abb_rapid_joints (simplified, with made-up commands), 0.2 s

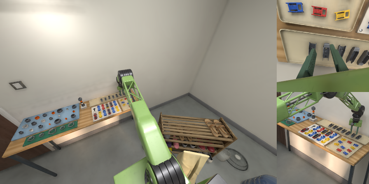R joints 6 73 55 0 53 -29, 1118 -120 54, -1 0 -100, -38 92 0, 42. Torso joints 816. Base. Camera 18 155 930, 71 -36 -61, -45 -89 0
MoveAbsJ [6.5,72.6,54.6,-0.1,53.2,-28.8], v10, fine, tool0;
g_MoveTo 42.1;
Set_torso [815.6];
Set_base [0.0,0.0,0.0];

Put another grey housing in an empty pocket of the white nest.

MoveAbsJ [7.8,76.3,45.6,-0.2,58.0,-11.1], v300, fine, tool0;
